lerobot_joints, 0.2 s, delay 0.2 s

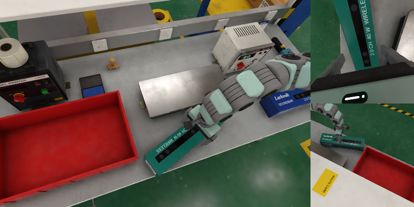R joints 1 2 28 25 56 -33 -13, 488 -160 138, 0 0 -100, 33 -94 0, 110. Torso joints 517. Base. Camera 786 -16 867, -23 -38 -90, -94 32 11
{"j1.pos": 0.7, "j2.pos": 1.6, "j3.pos": 27.6, "j4.pos": 24.7, "j5.pos": 56.1, "j6.pos": -33.3, "j7.pos": -12.9, "grip.pos": 100, "t1.pos": 516.8, "forward.pos": 0.0, "left.pos": 0.0, "turn_left.pos": 0.0}

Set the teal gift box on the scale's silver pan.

{"j1.pos": -1.2, "j2.pos": 1.5, "j3.pos": 27.3, "j4.pos": 23.8, "j5.pos": 55.0, "j6.pos": -32.5, "j7.pos": -13.9, "grip.pos": 100, "t1.pos": 516.8, "forward.pos": 0.0, "left.pos": 0.0, "turn_left.pos": 0.0}
